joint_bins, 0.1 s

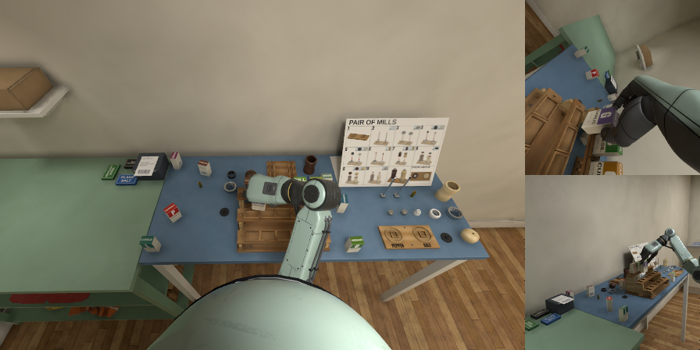R joints 17 8 129 56 -105 -80, 526 50 220, 51 14 -85, 5 98 19, 25, tips 20 26 149, 20 85 150, 8 54 76, -13 52 67. Torso joints 722. Base. Head 5 50. Camera 107 6 837, 64 5 -77, 8 -100 0

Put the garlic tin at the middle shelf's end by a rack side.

124 128 121 130 129 120 21 128 128 128 128 128 128 128 128 128 128 128 128 128 128 128 128 128 128
